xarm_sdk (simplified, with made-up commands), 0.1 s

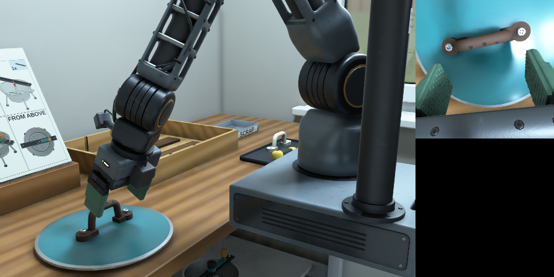R 325 327 86, 42 0 -91, -4 -100 -2, 84. Base. Camera -207 797 368, 56 -79 -25, -81 -58 -1
arm.set_servo_cartesian([324.6, 326.5, 86.4, -178.9, -24.8, -2.6])
arm.set_gripper_position(763)
base.move(0.0, 0.0, 0.0)

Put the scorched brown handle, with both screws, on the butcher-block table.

arm.set_servo_cartesian([327.2, 325.4, 84.9, -178.9, -24.8, -1.4])
